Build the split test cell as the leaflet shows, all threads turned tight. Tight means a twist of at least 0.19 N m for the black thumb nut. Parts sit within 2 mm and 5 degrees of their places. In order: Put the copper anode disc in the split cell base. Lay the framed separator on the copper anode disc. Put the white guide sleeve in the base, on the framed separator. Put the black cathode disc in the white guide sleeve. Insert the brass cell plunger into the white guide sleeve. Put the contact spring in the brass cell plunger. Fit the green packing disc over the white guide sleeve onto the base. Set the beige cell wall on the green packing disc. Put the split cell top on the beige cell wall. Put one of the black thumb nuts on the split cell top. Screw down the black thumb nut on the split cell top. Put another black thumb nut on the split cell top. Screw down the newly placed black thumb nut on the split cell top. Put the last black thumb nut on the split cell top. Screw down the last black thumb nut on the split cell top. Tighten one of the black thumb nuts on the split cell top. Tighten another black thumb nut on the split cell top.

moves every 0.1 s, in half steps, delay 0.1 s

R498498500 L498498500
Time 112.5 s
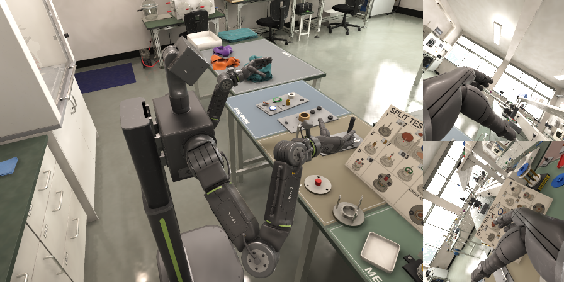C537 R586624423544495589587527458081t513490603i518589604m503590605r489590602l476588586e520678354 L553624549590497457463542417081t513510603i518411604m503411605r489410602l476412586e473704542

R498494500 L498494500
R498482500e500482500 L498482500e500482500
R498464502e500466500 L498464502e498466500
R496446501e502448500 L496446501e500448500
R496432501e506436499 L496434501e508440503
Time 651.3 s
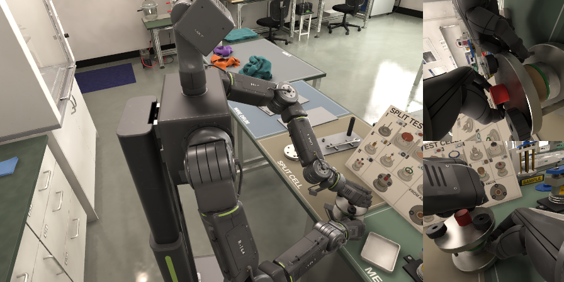C537 R602702397520559578597499476000t512533604i514544605m505538553r491536547l482535543e508665327 L616690408575557534459500591015t513480604i513442605m505463562r492466555l482467550e554624475

Li500504500
Lt501493499i501507499
Lt502475492i503522491m500500498r500500498l500500499
Lt505462482i507534480m500500497l501500498
Rt505522490i505478488 Lt505459478i508537476r500500497
L498498502t505459478i508537476m500500497l501499498
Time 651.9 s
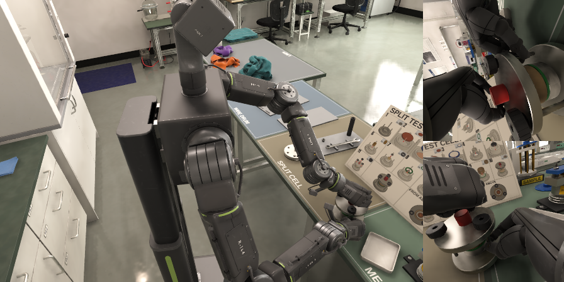C537 R602702397520559578597499476000t512533604i514544605m505538553r491536547l482535543e509665327 L615690407575557534459500591010t513478604i513447604m505463560r492466554l482467548e554624475

Lr500500498l501500498
L500498502500504500500m500500497r500500498l500500498
L499498504500520500500r500500498l500500498
L499498506500538500500e501480535
L499498508500552500500m500500498r500500498l500499498
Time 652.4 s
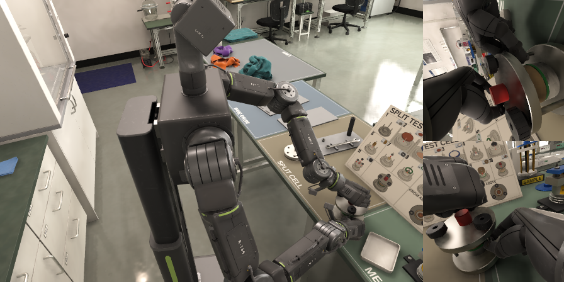C537 R602702397520559578597499476000t515534604i514543605m505538553r491536547l482535543e509665327 L615690408577557530464500593010t514477604i513446605m505463556r492466551l482467545e554623478

L499498508498558500500
Rt501520490 L501500508500562500500
L501500506500560500500t502462479i508539475m500499498r500499498l500499499
L501500506500544500500t501464480
Lt501466481i509542473
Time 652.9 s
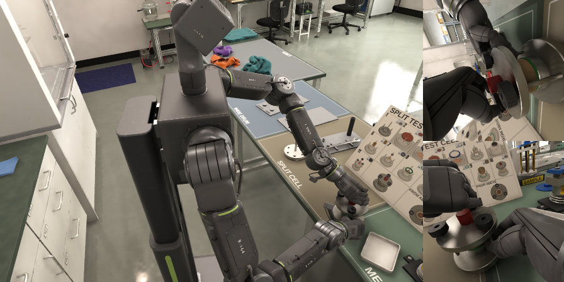C537 R602702398520559578597499476000t515535603i514542605m505538553r491536547l482535543e509665327 L615690408582557498503500600008t516473603i513442605m506462554r492466548l482466543e552622488

Lt500468483i509544472r500499499
hold
hold
hold
Lt501470484i510546471r499499500
hold
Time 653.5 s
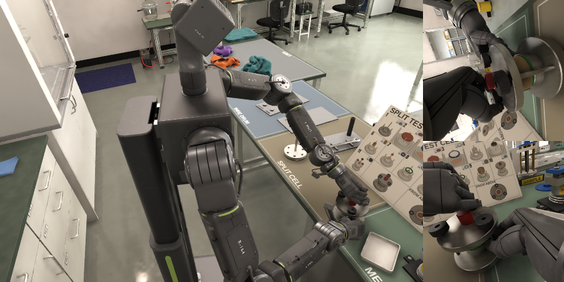C537 R602702397520559578597499476000t515535603i514541604m505538553r491536547l482535543e508665327 L616690408582557492510500600007t515471602i512440605m506462553r491464547l482465543e552622489

Lt500484494i505527491
Lt501500500i501500500r501501500
Lt500501500i497499500
Lt498500499i493498499
Rt500519491i504481490 Lt499501500i497499500
Lt500502500i499498500
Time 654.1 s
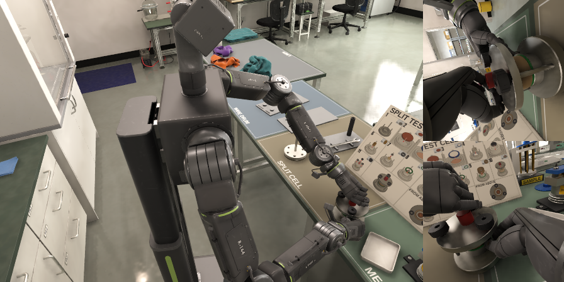C537 R602702397520559578597499476000t515535603i514541604m505538553r491536547l482535543e508665327 L616690408582557492510500600011t515473602i513437605m506462553r492465547l482465543e551623489

Rt499517492i503483492 Lt500503500i499498500
Rt500519491i504481490
Rt499516493i503484492 Lt499506501i500500499m500501503r499500502l500500501
Rt500518492i503483491 Lt498506502i500502500m500500505r500501503l500502505
Rt501519491i504482490 Lt498506502i500502500m500500505r500501506l500501503
